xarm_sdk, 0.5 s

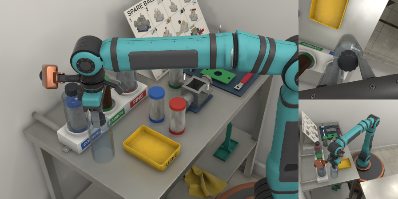R 446 450 1020, 0 0 -100, -76 65 0, 40. Camera -322 812 1815, 61 -44 -66, -60 -80 -2
arm.set_servo_cartesian([446.3, 450.4, 1019.7, 179.9, 0.2, -130.4])
arm.set_gripper_position(312)

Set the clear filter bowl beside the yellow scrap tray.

arm.set_servo_cartesian([446.2, 450.1, 1019.1, 179.9, 0.1, -130.4])
arm.set_gripper_position(528)
